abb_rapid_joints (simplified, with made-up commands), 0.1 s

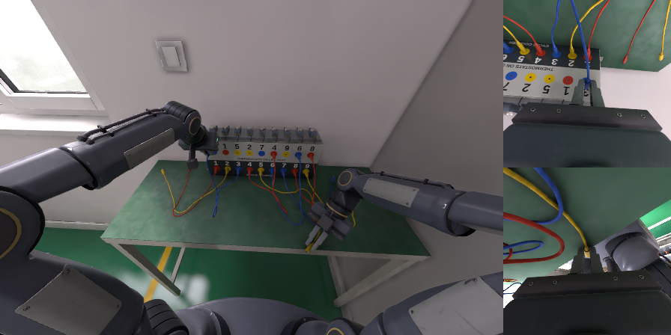R joints 10 13 10 113 4 78 -131, 300 -166 816, -40 41 -82, -72 -70 0, 10. L joints -28 11 -12 90 -30 53 23, 539 193 976, 57 0 -82, -1 100 0, 11. Torso joints 312. Base. Camera 56 5 1334, 75 5 -66, 6 -100 0
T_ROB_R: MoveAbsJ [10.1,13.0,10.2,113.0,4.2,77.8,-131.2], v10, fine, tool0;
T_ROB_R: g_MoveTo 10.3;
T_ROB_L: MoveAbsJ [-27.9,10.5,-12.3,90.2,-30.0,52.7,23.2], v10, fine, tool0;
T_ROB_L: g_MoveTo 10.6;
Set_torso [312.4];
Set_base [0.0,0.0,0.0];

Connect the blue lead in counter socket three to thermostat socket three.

T_ROB_R: g_MoveTo 0.2;
T_ROB_L: MoveAbsJ [-27.9,10.6,-12.3,90.0,-30.0,52.9,23.3], v10, fine, tool0;
T_ROB_L: g_MoveTo 0.0;
Set_base [0.1,0.0,0.0];
